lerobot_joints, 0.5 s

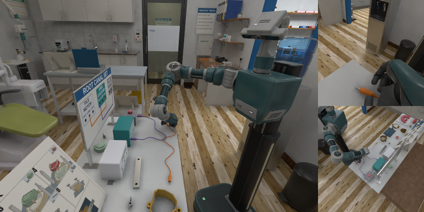R joints 92 44 -119 101 -78 106 62, 391 -274 869, 2 -47 -88, -100 -5 1, 14, tips 17 27 107, 17 67 108, 7 43 74, -10 40 66, -21 40 59. Torso joints 681. Base. Camera 716 559 1424, -27 -86 -43, -96 29 2
{"j1.pos": 92.2, "j2.pos": 44.0, "j3.pos": -118.7, "j4.pos": 100.6, "j5.pos": -77.6, "j6.pos": 105.8, "j7.pos": 62.1, "grip.pos": 14, "thumb_x.pos": 17.1, "thumb_y.pos": 26.7, "thumb_z.pos": 106.7, "index_x.pos": 17.1, "index_y.pos": 67.4, "index_z.pos": 108.1, "middle_x.pos": 6.6, "middle_y.pos": 43.5, "middle_z.pos": 74.4, "ring_x.pos": -9.6, "ring_y.pos": 40.2, "ring_z.pos": 65.7, "little_x.pos": -20.9, "little_y.pos": 39.6, "little_z.pos": 59.1, "t1.pos": 680.6, "forward.pos": 0.0, "left.pos": 0.0, "turn_left.pos": 0.0}

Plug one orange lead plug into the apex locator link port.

{"j1.pos": 89.4, "j2.pos": 44.0, "j3.pos": -119.5, "j4.pos": 98.7, "j5.pos": -79.5, "j6.pos": 103.4, "j7.pos": 61.3, "grip.pos": 14, "thumb_x.pos": 17.1, "thumb_y.pos": 26.9, "thumb_z.pos": 106.9, "index_x.pos": 17.0, "index_y.pos": 68.1, "index_z.pos": 107.9, "middle_x.pos": 6.6, "middle_y.pos": 43.5, "middle_z.pos": 73.6, "ring_x.pos": -9.7, "ring_y.pos": 40.3, "ring_z.pos": 65.5, "little_x.pos": -21.6, "little_y.pos": 39.6, "little_z.pos": 58.5, "t1.pos": 680.6, "forward.pos": 0.0, "left.pos": 0.0, "turn_left.pos": 0.0}
